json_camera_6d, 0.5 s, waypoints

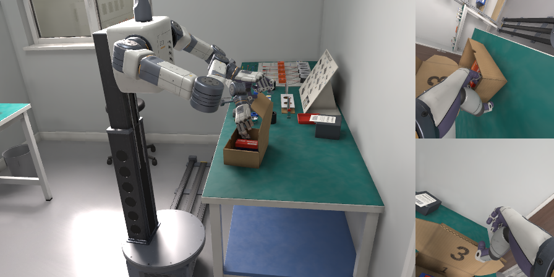R 227 -172 1427, 48 84 26, 82 -32 -48, 30, tips 16 16 107, 16 77 108, 6 44 74, -10 40 66, -22 39 60. L 190 -20 1658, 45 85 26, 32 -43 84, 36, tips 15 -21 125, 24 -72 126, 6 -73 126, -10 -41 66, -22 -39 60. Base. Camera 764, -6 -90 -44
{"right": {"position": [0.227, -0.172, 1.427], "rotation": [0.317, -0.439, 0.841, 0.817, -0.324, -0.477], "gripper": 0.030, "thumb": [0.016, 0.016, 0.107], "index": [0.016, 0.077, 0.108], "middle": [0.006, 0.044, 0.074], "ring": [-0.010, 0.040, 0.066], "little": [-0.022, 0.039, 0.060]}, "left": {"position": [0.190, -0.020, 1.658], "rotation": [-0.831, 0.300, 0.468, 0.321, -0.428, 0.845], "gripper": 0.036, "thumb": [0.015, -0.021, 0.125], "index": [0.024, -0.072, 0.126], "middle": [0.006, -0.073, 0.126], "ring": [-0.010, -0.041, 0.066], "little": [-0.022, -0.039, 0.060]}, "base": [0.000, 0.000, 0.000]}

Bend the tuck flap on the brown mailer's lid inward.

{"right": {"position": [0.192, -0.150, 1.451], "rotation": [0.319, -0.435, 0.842, 0.819, -0.320, -0.476], "gripper": 0.030, "thumb": [0.016, 0.012, 0.105], "index": [0.016, 0.077, 0.108], "middle": [0.006, 0.043, 0.074], "ring": [-0.010, 0.040, 0.066], "little": [-0.021, 0.039, 0.060]}, "left": {"position": [0.190, -0.016, 1.660], "rotation": [-0.837, 0.287, 0.466, 0.318, -0.438, 0.841], "gripper": 0.036, "thumb": [0.015, -0.021, 0.125], "index": [0.024, -0.072, 0.125], "middle": [0.006, -0.073, 0.126], "ring": [-0.010, -0.041, 0.067], "little": [-0.021, -0.040, 0.059]}, "base": [0.000, 0.000, 0.000]}
